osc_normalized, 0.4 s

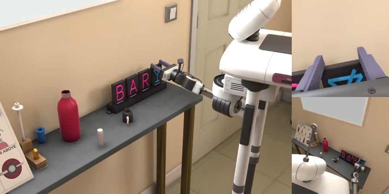R 715 -302 162, 94 -28 21, -28 -96 0, 59. Base. Camera -101 1470 1015, 39 -79 -48, -90 -44 -1

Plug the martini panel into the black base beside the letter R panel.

[-0.192, 0.059, 0.065, 0.010, 0.014, -0.012, -0.07, 0.000, 0.000, 0.000]
